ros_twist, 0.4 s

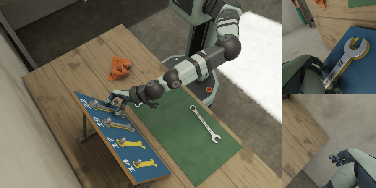R 487 -221 230, 0 0 -100, 100 0 0, 81, tips 13 -10 103, 18 89 104, 3 90 105, -11 90 102. L 728 276 122, 88 9 -47, -5 99 9, 13, tips 16 -23 91, 14 -60 91, 5 -37 55, -8 -32 49. Base. Camera 846 706 918, -28 -45 -85, -81 58 -4

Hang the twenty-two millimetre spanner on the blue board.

right_twist: {linear: {x: -0.001, y: 0.000, z: 0.001}, angular: {x: 0.00, y: 0.00, z: 0.00}}
right_gripper: {position: 0.081}
right_thumb: {thumb_x: 0.000, thumb_y: 0.000, thumb_z: 0.000}
right_index: {index_x: 0.000, index_y: 0.000, index_z: 0.000}
right_middle: {middle_x: 0.000, middle_y: 0.000, middle_z: 0.000}
right_ring: {ring_x: 0.000, ring_y: 0.000, ring_z: 0.000}
left_twist: {linear: {x: -0.001, y: 0.000, z: 0.001}, angular: {x: 0.00, y: 0.00, z: 0.00}}
left_gripper: {position: 0.038}
left_thumb: {thumb_x: -0.005, thumb_y: 0.038, thumb_z: 0.019}
left_index: {index_x: -0.003, index_y: -0.038, index_z: 0.024}
left_middle: {middle_x: 0.000, middle_y: 0.000, middle_z: 0.011}
left_ring: {ring_x: 0.000, ring_y: -0.002, ring_z: 0.008}
cmd_vel: {linear: {x: 0.000, y: 0.000}, angular: {z: 0.002}}
